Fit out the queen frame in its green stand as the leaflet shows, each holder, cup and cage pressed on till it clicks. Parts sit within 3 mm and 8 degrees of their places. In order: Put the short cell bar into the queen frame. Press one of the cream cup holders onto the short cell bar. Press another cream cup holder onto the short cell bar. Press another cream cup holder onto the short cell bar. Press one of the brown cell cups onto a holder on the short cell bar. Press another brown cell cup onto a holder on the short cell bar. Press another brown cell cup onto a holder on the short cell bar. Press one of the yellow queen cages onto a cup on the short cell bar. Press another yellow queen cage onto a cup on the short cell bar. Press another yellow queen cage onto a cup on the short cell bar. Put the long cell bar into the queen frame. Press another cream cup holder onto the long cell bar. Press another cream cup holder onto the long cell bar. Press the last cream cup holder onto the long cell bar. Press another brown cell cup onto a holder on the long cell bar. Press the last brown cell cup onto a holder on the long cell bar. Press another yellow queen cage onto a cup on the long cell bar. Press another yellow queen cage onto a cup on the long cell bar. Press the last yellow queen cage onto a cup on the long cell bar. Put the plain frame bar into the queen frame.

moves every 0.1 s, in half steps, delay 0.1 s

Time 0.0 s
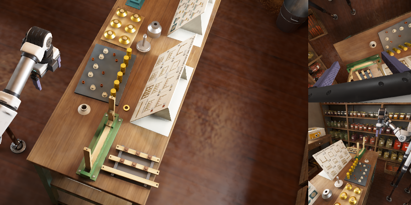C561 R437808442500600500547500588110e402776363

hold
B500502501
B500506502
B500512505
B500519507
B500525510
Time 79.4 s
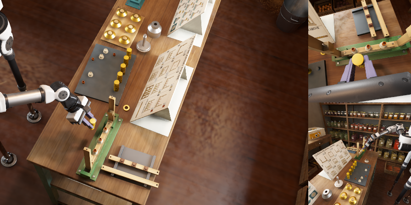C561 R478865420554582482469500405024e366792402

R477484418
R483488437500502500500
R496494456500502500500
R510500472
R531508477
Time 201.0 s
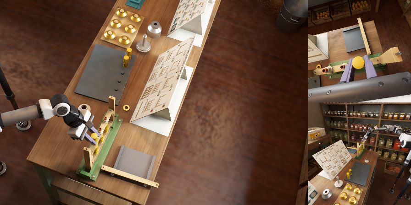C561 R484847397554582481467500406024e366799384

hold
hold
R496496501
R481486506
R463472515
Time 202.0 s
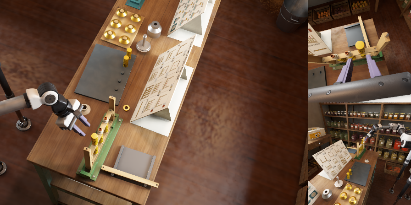C561 R473839405554582480467499406035e357793385

R537524610
R542526620500498500500
R541528622
R541526622500498500500
R540526619500496500500e618490538
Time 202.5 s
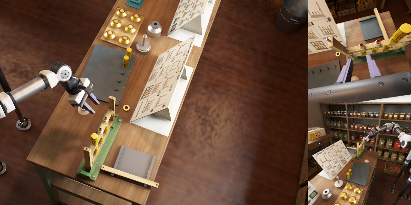C561 R483845437554582482468500405035e387790389

R540526619e616492545
R541526622
R541528622500498500500
R539528621500496500500
R540526619
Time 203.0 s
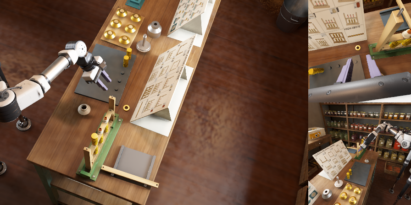C561 R493853469554582483470499405035e418790405

R540526619502498501500
R539526621
R540526619501496498500
R540526619501496498500
R538528612
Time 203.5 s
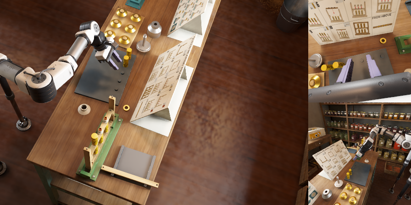C561 R503859498554583484472500404035e438795425

R530534592
R522542567503498499500
R513542536
R506534513
R501520503
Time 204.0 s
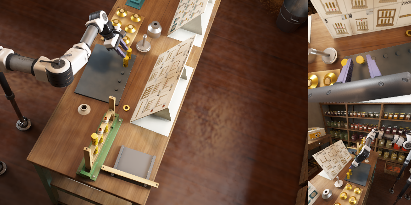C561 R510870519554583486473501404035e449803445

hold
hold
hold
R512514496
R520532492e504508508
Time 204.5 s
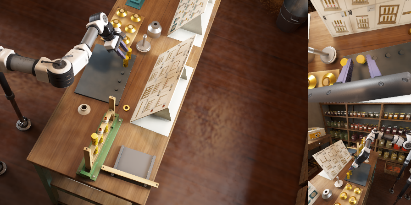C561 R511872519555582486473501404035e449805445

R515548494e504518506
R507552498498500499500
R500548500
R498534499
R501516498
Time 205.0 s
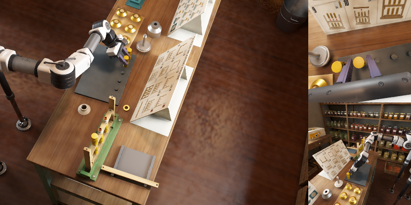C561 R513884519555582485473500404035e450809446

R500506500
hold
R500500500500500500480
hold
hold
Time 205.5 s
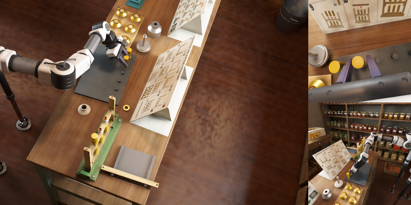C561 R513885519555582485473500404030e450810447

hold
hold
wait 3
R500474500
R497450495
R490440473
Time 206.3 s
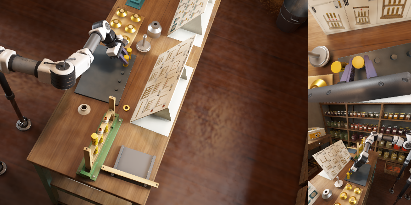C561 R513880518555582485473500404025e450808445

R482444447
R473448417499502502500
R464454393499504502500
R459456383
R458456380500502500500
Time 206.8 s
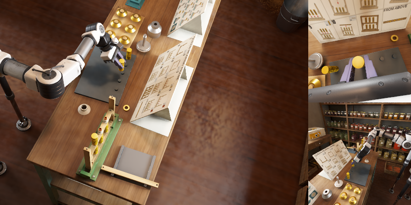C561 R506867499554582484472500404024e442800430

R458456382500504500500
R460456381e406462415
R460456381
R458456380499502502500
R458456380499504502500
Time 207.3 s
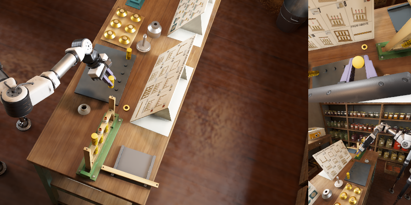C561 R494854464554582483470500405024e412789401

R460456381e390514437
R459456383500502500500e386526443
R459458383500504500500e386516455
R463460390e396502471
R467464404
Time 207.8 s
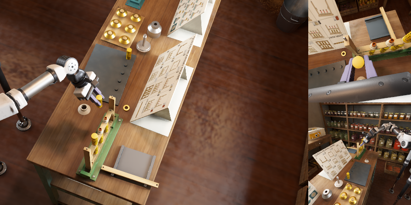C561 R484842433554582482468500405024e382791388

R475472424
R481480443
R489484452500502500500
R499486453
R522494455
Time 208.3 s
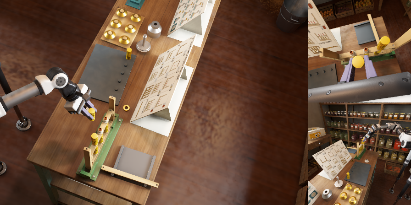C561 R480837417554582481467500406024e369792386

R541504459498500499500
R544512470
R533512484
R517508493
R507504498
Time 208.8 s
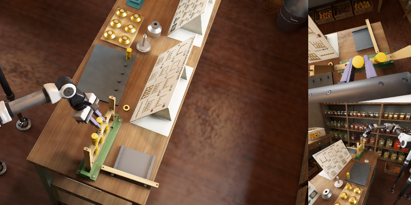C561 R488838410554582481467500406024e374794386

R503500499
hold
hold
R498506499
R498514499502500501500
R498516499
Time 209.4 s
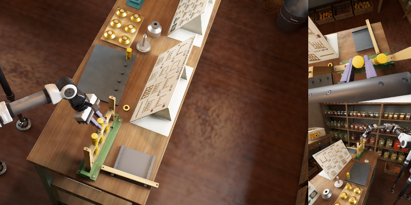C561 R489840410554582481467500406024e375795385

R500516500
R500520500
R500524500
R500524500
R500524500
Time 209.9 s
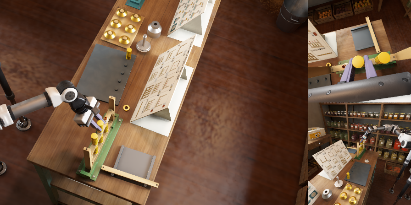C561 R489845410554582481467500406024e375798385

R500526500
R500524500
R497526501
R500524500501500504500
hold
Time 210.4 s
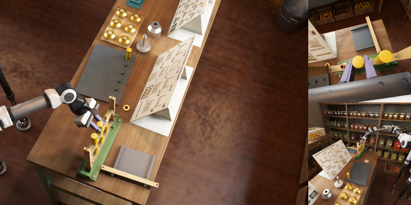C561 R489847410556581481467500406024e374799384

hold
R500512500
R500502500501500504511
R500500500501500504500
R500500500
hold
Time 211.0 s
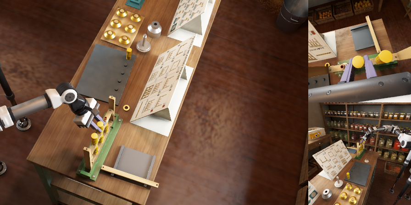C561 R489847410554582481467500406035e375799385

hold
hold
R497498501
R481486506
R464472513
R450460523
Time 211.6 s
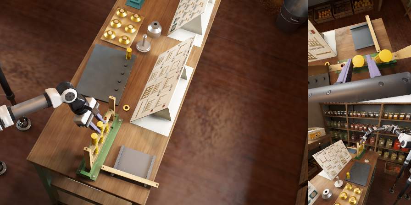C561 R486845411554582481467500406035e372797385

R449460533
R470478551
R499498571502498501500
R523514594
R535524609
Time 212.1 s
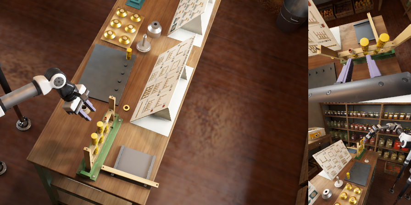C561 R478839422554582481467500405035e370792386

R540526619500498500500
R539526621
R540526619500498500500
R540528619500498500500
R539528621500496500500
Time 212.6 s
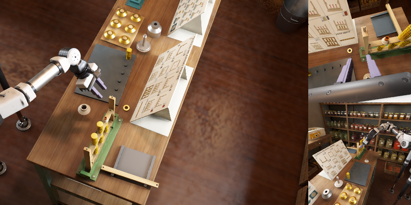C561 R488846453554582482469500405035e399790394

R539526621e608500573
R540526619
R540526619500498500500
R537528620500496500500
R537526620
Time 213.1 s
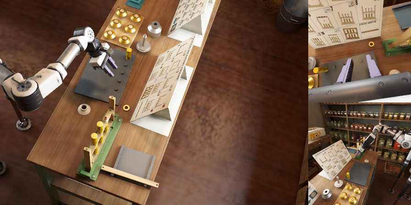C561 R499854488554583483471500404035e433792419

R540526619
R540526619503498499500
R539526617503496499500
R536528611
R529534590
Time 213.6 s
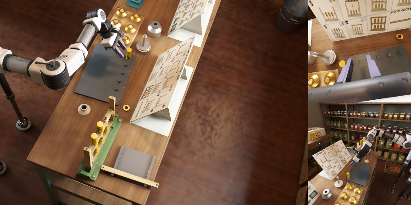C561 R509861519554583485473500404035e449799447

R520542566501498498500
R513542536
R506534513
R502518501
R500508500
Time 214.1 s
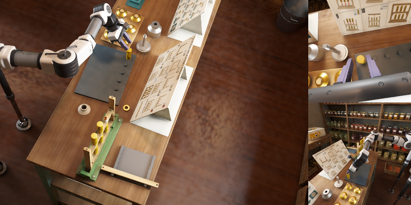C561 R513870532555583485473500404035e452805457

hold
hold
hold
R512514496
R522530493
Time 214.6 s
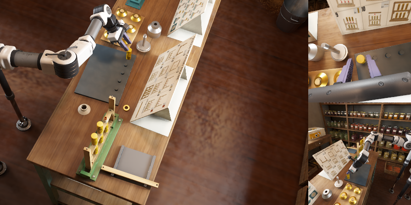C561 R513871532555582486474501404035e452806457

R517546493
R505554497
R500548500
R500534500
R500518500
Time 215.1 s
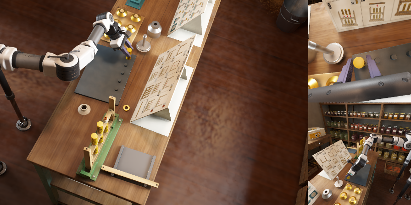C561 R516883531555583486474501404035e453812457

hold
hold
R500500500500500500480
hold
hold
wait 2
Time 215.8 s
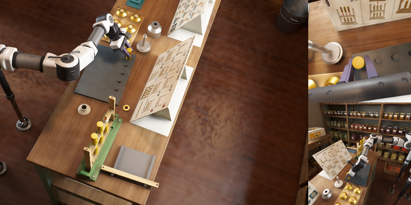C561 R516885531555582486474501404025e453813458

hold
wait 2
R498474499
R497450495
R492438474
R484442448e484454448
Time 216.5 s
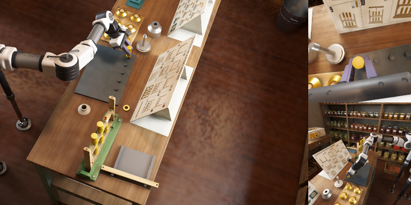C561 R516878530555582486474501404024e453810457

R473448417499502502500
R464454395
R461458383497504501500
R460458381
R460456381
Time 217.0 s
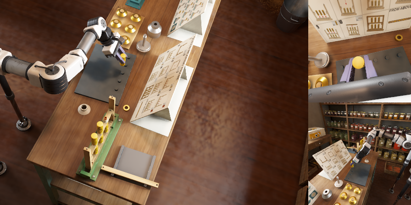C561 R507864502554582484472500404024e441797429

R460456381500504500500
R460456381
R462456382
R462456382499504502500
R462454382
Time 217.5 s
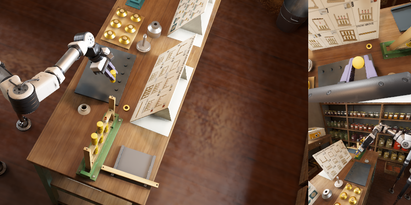C561 R496852470554582483470500405024e418790405

R460454381
R459456383500502500500
R463460390500504500500
R469464405
R476472427
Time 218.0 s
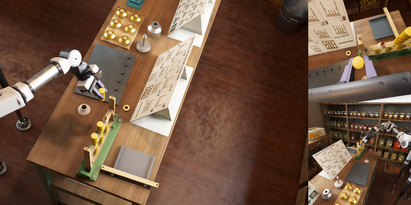C561 R487841443554582482467500405024e394787392

R483480444
R491486453
R499488453500502500500
R522494455
R542504457
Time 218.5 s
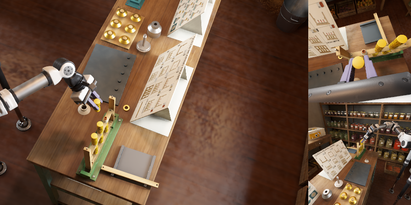C561 R486836427554582481467500406024e380788388

R544512470
R535512484
R519506494
hold
R500502500
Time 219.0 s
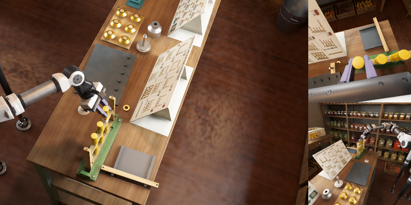C561 R494838423554582481467500406024e385790388

hold
hold
hold
R500506500
R497512501
R499516502
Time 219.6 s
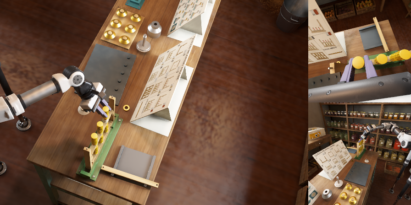C561 R493840423554582481467500406024e385791388

R500516500
R500518500
R500522500
R500526500
R500526500
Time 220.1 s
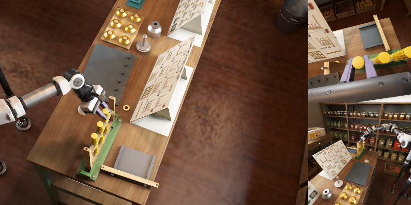C561 R493845423554582481467500406024e385794388

R500526500e501508498
R500524500e502502501
R498524499e499508497
R500524500e503508499
hold
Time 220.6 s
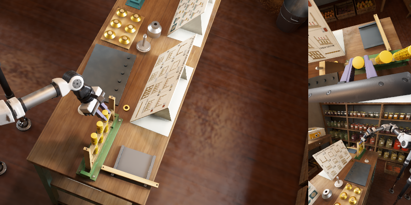C561 R493847423555581481467500406024e385794387

hold
R501512498
R501502498503500505517
R503500499
hold
hold
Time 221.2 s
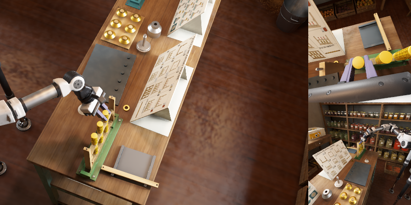C561 R493847423554582481467500406031e385794388

hold
R500500500
R496498501
R480486508
R461470514
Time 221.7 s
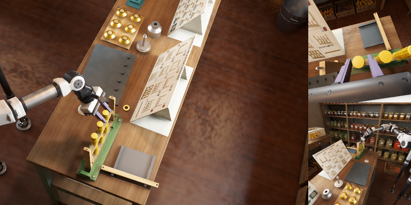C561 R493847423553583481467500406041e385794388

R447454520
R442444521
R459448516
R480458508500500500500
R495476503
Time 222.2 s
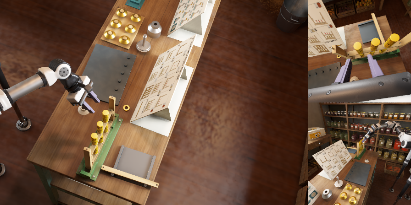C561 R480833428554582481467500406041e375786388

hold
R500498500
hold
hold
B503496500
B508490500
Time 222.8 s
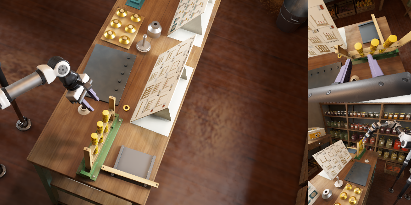C561 R480832428554582481467500406041e375786388

B514482500
B519475500
B523469500
B527465500
B530462500
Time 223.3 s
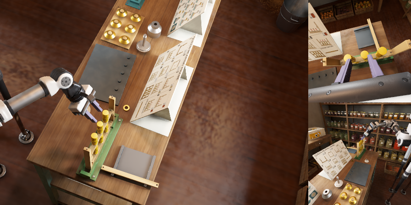C561 R486832411554582481467500406041e380786371

B531460500
B531460500
B530461500
B528464500
B524468501
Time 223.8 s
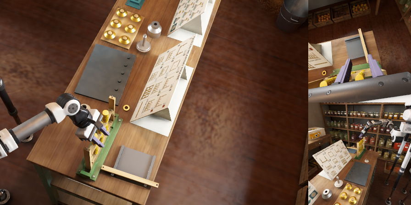C561 R494832386553582481467500406041e388786346

B520473501
B516480500
B511487499
B505494500
hold
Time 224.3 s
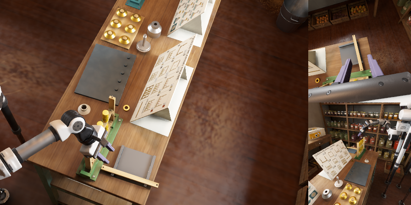C561 R498832374553582481467500406041e392786335

hold
hold
hold
hold
hold
R513518500501500503500
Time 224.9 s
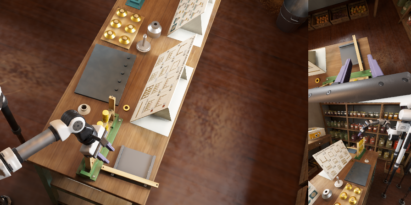C561 R498832375554582481467500406041e392786335

R527538496502498507500
R544562494503498510500
R557578494504498512500
R563590494506498515500
R568594493506496515500
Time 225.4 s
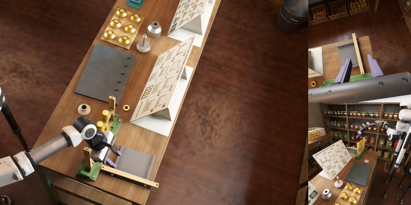C561 R507844374548586484468500405041e403791335

R568596493506496515500
R565596495504498514500
R565594495504498514500
R561590495504498512500
R546582495504498508500
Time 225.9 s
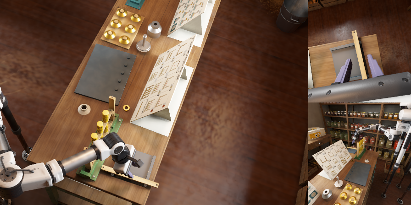C561 R526872372534593490471500404041e427807341

R528570497502498505500
R513550498
R504534499
R502516501
R500506500
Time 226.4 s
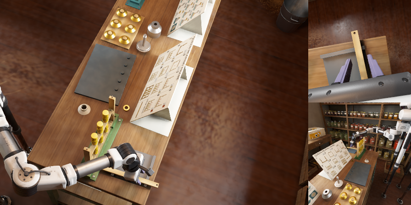C561 R532886372531595492472501404041e431814343

hold
hold
hold
R500518500
R501536498
R501538498502500501500
